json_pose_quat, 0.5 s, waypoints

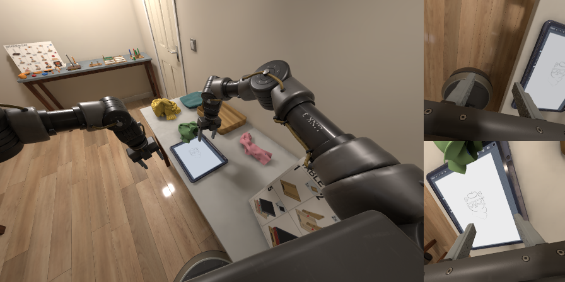R 661 -145 112, -4 19 -98, 18 -96 -20, 69. L 577 127 108, 4 -13 -99, 32 -94 14, 67. Base. Camera 128 -22 634, 68 -20 -71, -28 -96 0
{"right": {"position": [0.661, -0.145, 0.112], "rotation": [0.098, -0.991, -0.090, 0.013], "gripper": 0.069}, "left": {"position": [0.577, 0.127, 0.108], "rotation": [0.070, 0.984, 0.164, 0.010], "gripper": 0.067}, "base": [0.000, 0.000, 0.000]}

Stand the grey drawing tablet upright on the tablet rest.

{"right": {"position": [0.678, -0.175, 0.083], "rotation": [0.119, -0.980, -0.156, 0.019]}, "left": {"position": [0.614, 0.017, 0.086], "rotation": [0.116, 0.980, 0.163, 0.016], "gripper": 0.070}}
